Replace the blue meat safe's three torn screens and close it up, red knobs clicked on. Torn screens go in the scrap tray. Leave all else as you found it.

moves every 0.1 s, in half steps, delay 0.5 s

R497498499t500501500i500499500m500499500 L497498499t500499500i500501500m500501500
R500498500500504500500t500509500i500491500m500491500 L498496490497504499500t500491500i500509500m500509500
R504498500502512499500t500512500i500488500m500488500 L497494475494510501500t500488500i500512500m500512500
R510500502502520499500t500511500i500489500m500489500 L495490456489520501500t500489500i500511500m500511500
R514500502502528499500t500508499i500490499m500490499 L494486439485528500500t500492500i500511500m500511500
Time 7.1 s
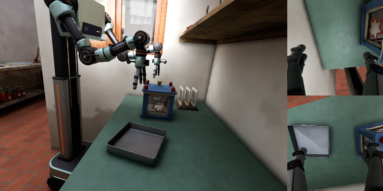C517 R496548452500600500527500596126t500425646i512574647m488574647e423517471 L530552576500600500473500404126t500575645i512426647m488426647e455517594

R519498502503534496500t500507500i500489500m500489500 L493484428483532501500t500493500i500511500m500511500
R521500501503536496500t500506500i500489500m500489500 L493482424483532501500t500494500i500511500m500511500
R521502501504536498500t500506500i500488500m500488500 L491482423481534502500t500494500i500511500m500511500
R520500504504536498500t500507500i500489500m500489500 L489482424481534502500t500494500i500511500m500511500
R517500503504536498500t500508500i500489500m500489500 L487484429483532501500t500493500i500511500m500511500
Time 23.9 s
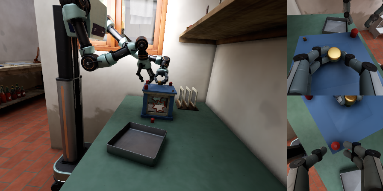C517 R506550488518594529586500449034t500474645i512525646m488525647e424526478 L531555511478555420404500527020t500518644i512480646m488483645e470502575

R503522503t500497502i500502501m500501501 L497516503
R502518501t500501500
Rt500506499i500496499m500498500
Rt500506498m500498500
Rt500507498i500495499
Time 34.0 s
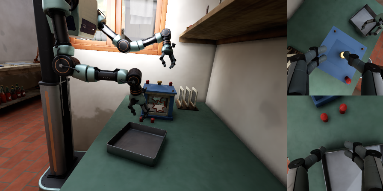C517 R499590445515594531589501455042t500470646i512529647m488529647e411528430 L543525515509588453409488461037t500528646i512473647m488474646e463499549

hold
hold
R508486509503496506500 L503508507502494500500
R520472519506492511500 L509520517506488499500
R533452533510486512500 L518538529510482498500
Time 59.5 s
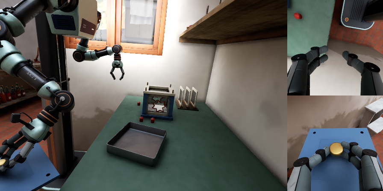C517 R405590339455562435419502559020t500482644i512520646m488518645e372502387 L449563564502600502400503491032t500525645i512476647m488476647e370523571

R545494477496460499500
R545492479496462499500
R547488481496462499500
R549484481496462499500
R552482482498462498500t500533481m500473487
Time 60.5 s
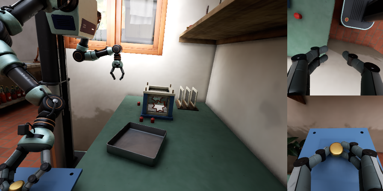C517 R430589323512555418401505489020t500482644i512520646m488518645e370500387 L449563564502600502400503491032t500525645i512476647m488476647e370523571

R540474495501466504500
R532478498501472504500
R522486500501482504500
R510490500500492502500
hold
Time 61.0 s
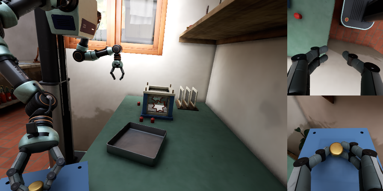C517 R444584319539555426411503455020t500482644i512520646m488518645e371493381 L449563564502600502400503491032t500525645i512476647m488476647e370523571

hold
R499496504
hold
hold
R501496504 L501500504
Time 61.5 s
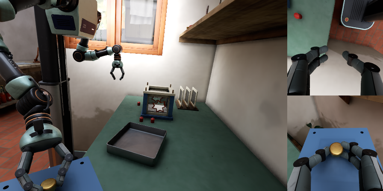C517 R451581318550557435421501439020t500482644i512520646m488518645e373487376 L449563564502600502400502491032t500525645i512476647m488476647e370523571

R501496506 L501500506
L501500506
hold
hold
hold
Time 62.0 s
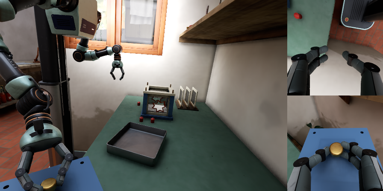C517 R451581319550557435421501439020t500482644i512520646m488518645e373487376 L449563564502600502400502491032t500525645i512476647m488476647e370523571

B500500502
B500500510
B501500523
B501500536
B501500547
R500494504498500500500 B501500556
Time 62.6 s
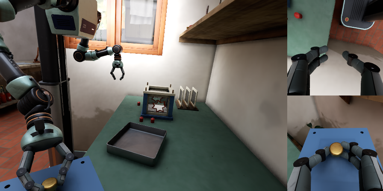C517 R451581319550557435421501439020t500482644i512520646m488518645e373487376 L449563565502600502400502491032t500525645i512476647m488476647e371523573

B502500565
R498496502 B502500571
B501500573
B501500576
B502500577
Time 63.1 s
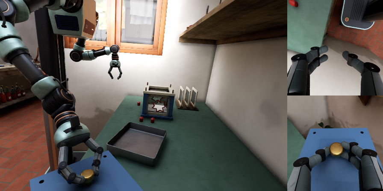C517 R473581329558557442429501430020t500482644i512520646m488518645e386487375 L441563572502600502402502479032t500525645i512476647m488476647e364523571

B502500574
B502500568
B501500561
B501500553
B501500543
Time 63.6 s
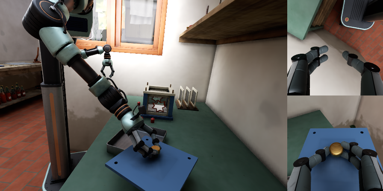C517 R518581360572557459450500413020t500482644i512520646m488518645e420487381 L421563586501600503412503453032t500525645i512476647m488476647e347523564

B501500530
B500500518
B500500509
B501499514
B502499531
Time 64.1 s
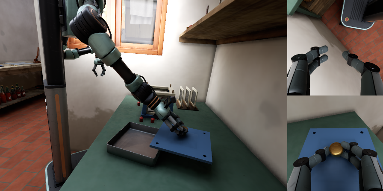C517 R548581396579557477472500404020t500482644i512520646m488518645e449487394 L401563592501600503425502434032t500525645i512476647m488476647e334523554

B503499548
B504499556
B504498555
B503498546
B501499530
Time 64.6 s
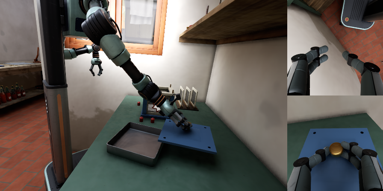C517 R555581407581557483479500402020t500482644i512520646m488518645e458487400 L395563593500600503430503429032t500525645i512476647m488476647e331523549

hold
hold
hold
hold
hold
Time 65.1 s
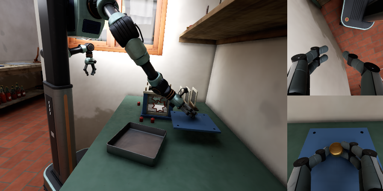C517 R572581443582557498498500400020t500482644i512520646m488518645e478487416 L380563595500600503444502417032t500525645i512476647m488476647e324523539

R500514503
R499534502503498500500
R499554502
R500564503
R499562504
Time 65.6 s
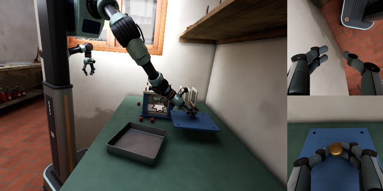C517 R572581443582557499498500400020t500482644i512520646m488518645e479487417 L378563594500600503445503416032t500525645i512476647m488476647e324523538

R497552503
R496538502
R497522500t500526487i500478492m500478491
R496510499t500509497i500492498m500492498
Rt500499500i500501500m500501500
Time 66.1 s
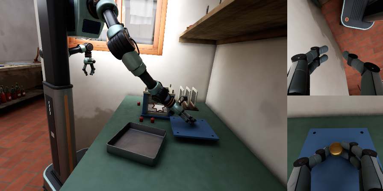C517 R573594444582557500499502400020t500482644i512520646m488518645e474501425 L378563594500600503445503416032t500525645i512476647m488476647e324523538

Rt500498500i500502500m500502500
Rt500497500i500503500m500503500
Rt500497500i500504500m500504500
Rt500494500i500504499m500506500
Ri500503500m500506501
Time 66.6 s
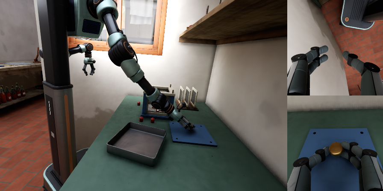C517 R573602444583557500499501400022t500481645i512521647m488518646e473509434 L378563594500600503445503416032t500525645i512476647m488476647e324523538

Rm500504501
hold
Rt500499501
hold
hold
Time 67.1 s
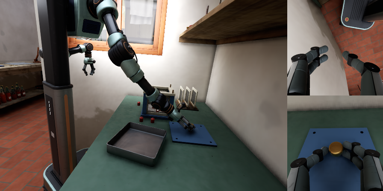C517 R573602444582557500499501400033t500475645i512526646m488524646e473509434 L378563594500600503445502416032t500525645i512476647m488476647e324523538

R490478499t500502500i500498500m500498500
R480456501500502500500t500505499i500496499m500496499
R481440510507510501500t500502499i500498499m500498499
R486434519516518503500t500497500i500503500m500503500
R495444527520524507500t500493501i500506501m500507501
R504458532523526510500i500506501
R511466536522528511500t500496500i500504500m500504500
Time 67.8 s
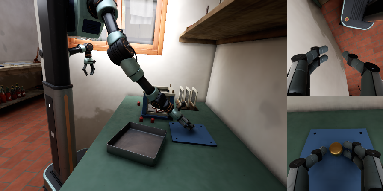C517 R572599444582557500499501400036t500473646i512526647m488526647e472508432 L378563594500600503445502416032t500525645i512476647m488476647e324523538

R512470537521528513500
R513468543521528513500
R513466546521528516500
R510464549520528517500
R511462552518528516500
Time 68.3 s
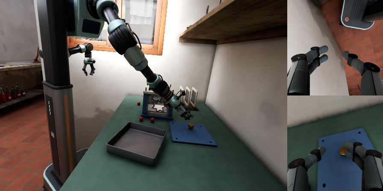C517 R570585450578562494479517404044t500469646i512530647m488530647e476495421 L378563594500600503445503416032t500525645i512476647m488476647e324523538

R509458556517528517500
R505456558517528520500
R501452557517528520500
R498450557517528520500
R492454554515528519500
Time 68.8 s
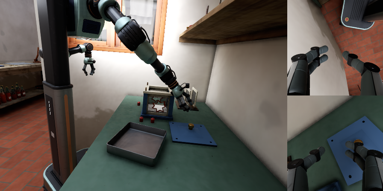C517 R574577462566574487452529417046t500468645i512531646m488531647e485490424 L378563594500600503445503416032t500525645i512476647m488476647e324523538

R488456553518528519500
R484464549518528519500
R481466547515528519500
R476472546515528519500
R472476544515528519500
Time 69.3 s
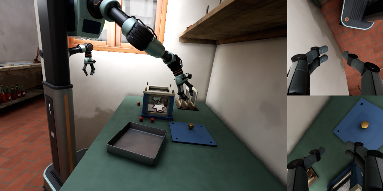C517 R574566477548587485427529438046t500468645i512531646m488531646e494490431 L378563594500600503445502416032t500525645i512476647m488476647e324523538

R469484542514528517500
R468488543514530517500
R463494542514530517500
R462498541513530519500
R461504538511530518500
